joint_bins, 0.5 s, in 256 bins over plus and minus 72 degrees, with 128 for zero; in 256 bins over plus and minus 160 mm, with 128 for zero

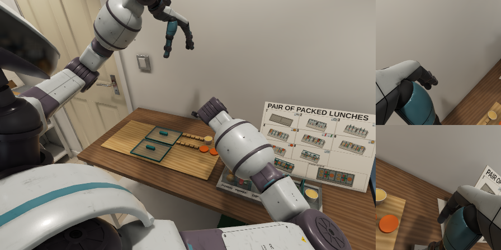R joints 77 29 -63 111 25 -100 64, 716 -40 121, 2 -11 -99, 99 -10 3, 28, tips 21 25 153, 22 91 155, 9 55 93. L joints 101 44 -42 106 62 -108 43, 719 240 487, 0 0 -100, -100 0 0, 119, tips 22 14 152, 30 -130 154, 6 -130 154. Torso joints 500. Base. Camera 88 -388 716, 59 57 -57, 66 -75 -6

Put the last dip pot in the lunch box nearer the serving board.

134 104 123 105 122 126 133 61 128 128 128 128 128 128 128 128 128 128 128 128 128 128 128 128 255 128 128 128 128 128 128 128 128 128 128 128 128 128
